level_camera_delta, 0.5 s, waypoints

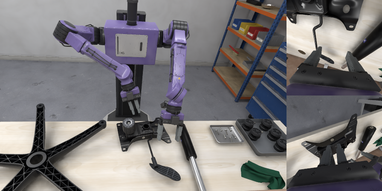R 10 631 699, 35 86 -37, 94 -33 12, 19. L 164 631 530, -8 88 -46, 98 14 12, 78. Camera 723, 5 60 80, 100 -8 0

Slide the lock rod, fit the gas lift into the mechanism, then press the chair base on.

R434477479515544483512 L601513498507505486500
